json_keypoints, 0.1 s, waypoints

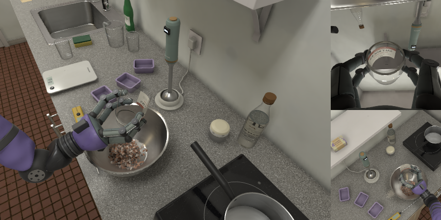R 449 435 1042, 84 49 24, -51 86 6, 58, tips 19 -37 146, 18 37 146, -18 40 146, -18 -40 146. Camera 518 82 1432, 3 67 -75, 100 -2 2
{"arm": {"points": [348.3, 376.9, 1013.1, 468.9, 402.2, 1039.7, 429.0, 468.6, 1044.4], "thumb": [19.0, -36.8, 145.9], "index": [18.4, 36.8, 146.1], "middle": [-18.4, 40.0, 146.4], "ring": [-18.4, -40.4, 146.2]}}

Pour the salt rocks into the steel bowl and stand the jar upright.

{"arm": {"points": [348.8, 376.9, 1013.5, 465.9, 408.1, 1040.3, 433.0, 462.7, 1044.2], "thumb": [18.7, -9.1, 138.9], "index": [18.4, -4.3, 132.1], "middle": [-18.4, -2.1, 132.5], "ring": [-18.4, 1.4, 133.2]}}
